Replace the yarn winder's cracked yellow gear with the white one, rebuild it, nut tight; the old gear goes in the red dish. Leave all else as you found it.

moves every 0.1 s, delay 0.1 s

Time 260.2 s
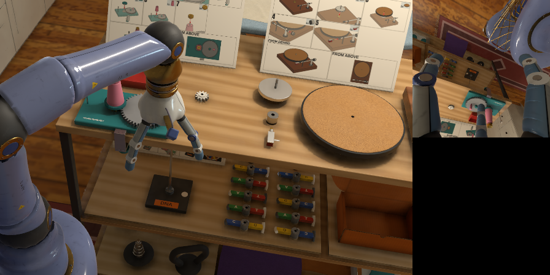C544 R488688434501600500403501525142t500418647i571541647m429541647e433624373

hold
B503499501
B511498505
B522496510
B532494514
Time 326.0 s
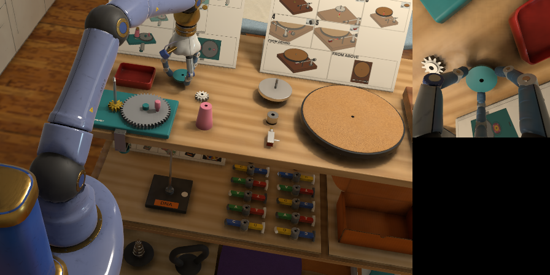C544 R498734557500600500463500593057t500464647i532519647m468518646e455658496

R502490504t500498500i502501500m498501500
R502487504t500497500i502501500m498501500
R502491503t500492500i506503500m494504500
R502497503m495503500
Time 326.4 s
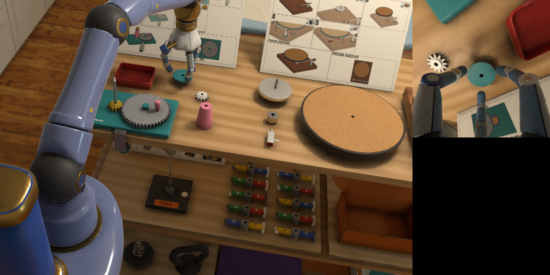C544 R498729557500600500463500593062t500461647i534520647m466520646e455657495

hold
hold
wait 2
Rt500508500i497498501m504498501
Ri498498501m504498500
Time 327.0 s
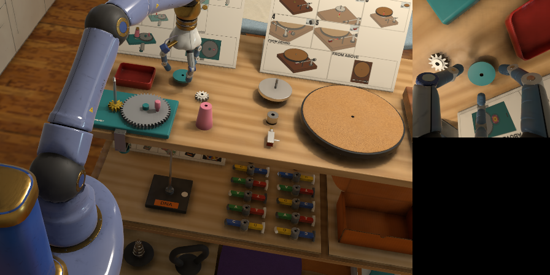C544 R498729557500600500463500593073t500455647i538522647m462522646e456657495

Rt500507500m504497500
Rt500504500i498498501m504497500
Ri498499501m504497500
Ri497499501m503498500
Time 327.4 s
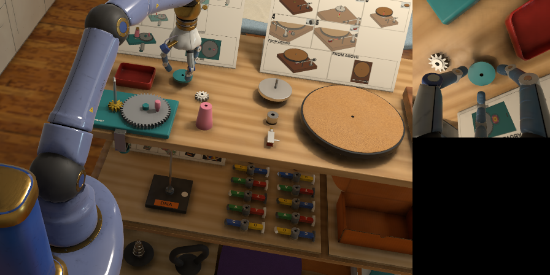C544 R498729557500600500463500593061t500464647i536520648m467519647e456657495

Ri497499501
Ri496498501
Ri496498500
Ri495497500
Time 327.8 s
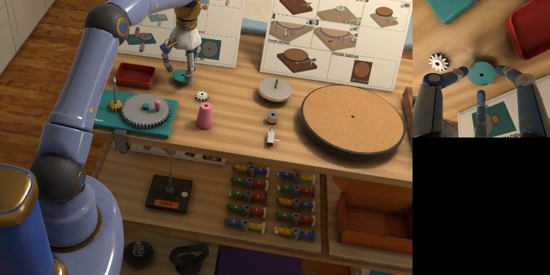C544 R498729557500600500463500593057t500465647i532519650m469518647e456657495

Ri495497500
Ri495497500
R502499504i495497499
R502489504i495497499e489477485
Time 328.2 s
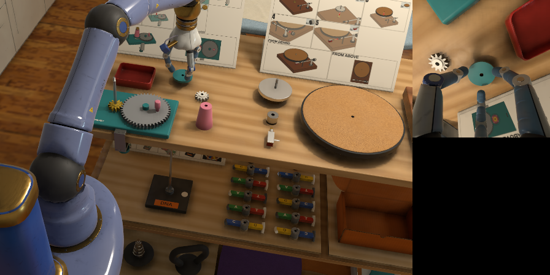C544 R498729557500600500463500593052t500465647i527516649m469518647e456657495

R501477503i495497499
R499463502i496497499
R497455499500499500500i496497499
R488452493i496498499
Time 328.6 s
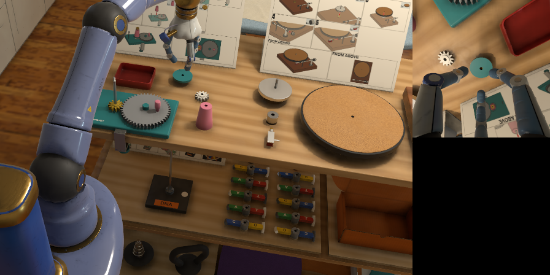C544 R497718556500600500463500593048t500465647i521512648m469518647e455655494

R478456486499499500500i496498500
R468468477499499500500i496498500
R462480472499499500500i496498499
R457490468499499500500i496498499
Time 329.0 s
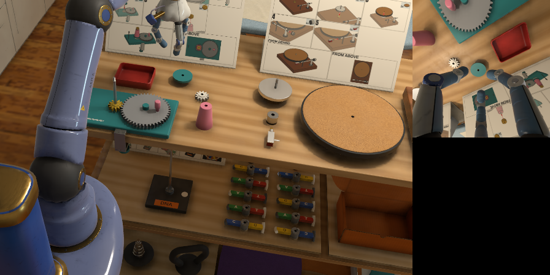C544 R487702548500600501461499592045t500465647i517510648m469518647e449644485

R455497467i497498499
R455500466499499500500
R455501466498498500500
R455501466
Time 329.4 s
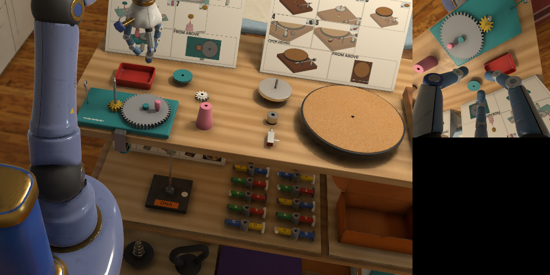C544 R469700533501600501460499592042t500465647i514508647m469518647e438630467

R457503468499499501500
R463513472499499501500
R471524478
R483535488498499500500
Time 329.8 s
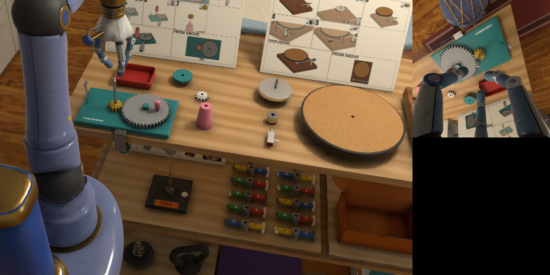C544 R452703520501600501459499591042t500465647i514508647m469518647e435623450

R493541496499499500500
R499543501
R500541502
R500536502
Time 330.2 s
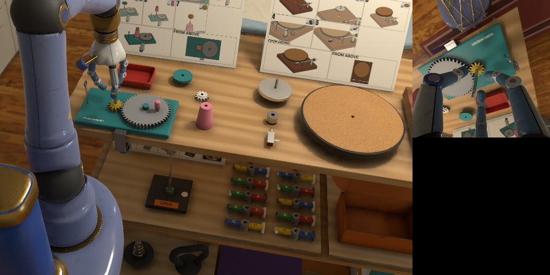C544 R449720517501600500458501591042t500465647i514508647m469518647e434624451

R500531502
R501523501
R501515501
R501508502
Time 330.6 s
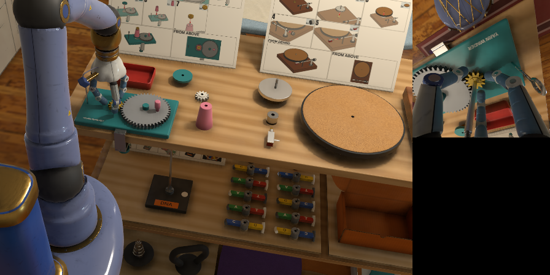C544 R449731517500600500458501591042t500465647i514508647m469518647e433626458

hold
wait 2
Rt500506500i497499500m503498500
hold
Rt500506499i497499500m503498500
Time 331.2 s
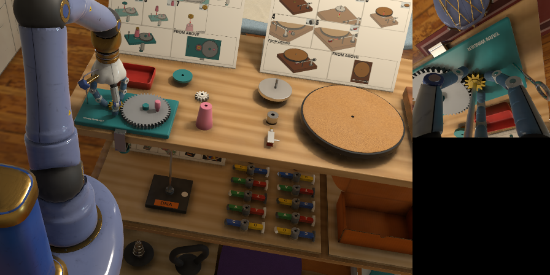C544 R449732517501600500458500591041t500466647i513507647m469518647e433626458

Rt500506500i497498500m503498501
Rt500507499m503498500
Rt500506499i497498499m504498500
Rt500507498i496497498m505498499
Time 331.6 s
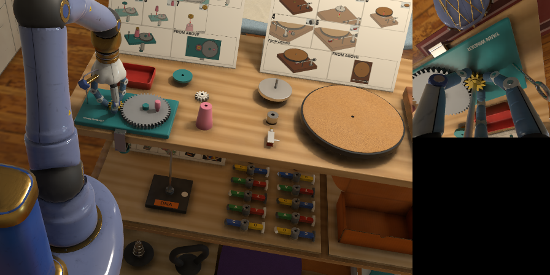C544 R449732517501600500458500591032t500472647i510506647m472516647e433626458

Rt500508498
Rt500508497i496496498m505497499
Rt500508497m504496499
Ri496495498m504495499
Ri496494497m504494498
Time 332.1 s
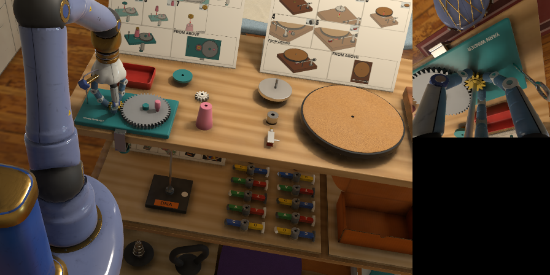C544 R449732517501600500458500591029t500473647i509506647m475516647e433626458

R501500502
R501494502
R501486502500500501500
R501476503
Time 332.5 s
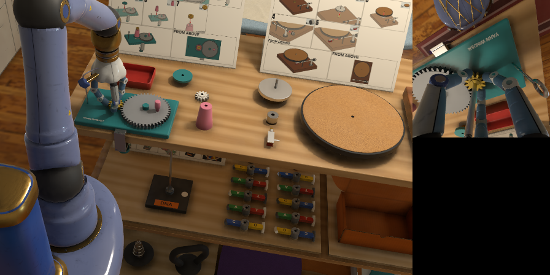C544 R449730517500600500458500591029t500473647i509505647m475515647e433626458

R501470503500499500500
R501469502500494500500
R501470501500489500500
R501471501500486500500
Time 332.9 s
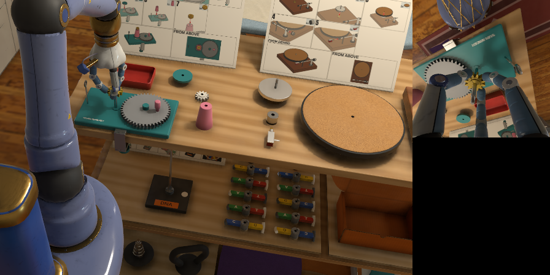C544 R449718517500600500453499588029t500473647i509505647m475514647e435624452

R501472501499484500500
R501472501499484500500
R501472502500484500500
R502472506500482500500
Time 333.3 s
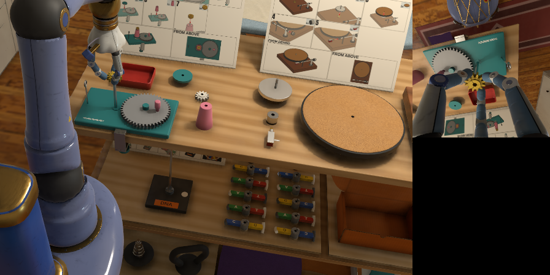C544 R449706516500600500435500576029t500473647i509505647m475514647e436622447

R505475512499482500500
R507484521499482500500
R509493528500482500500
R510499531500482500500
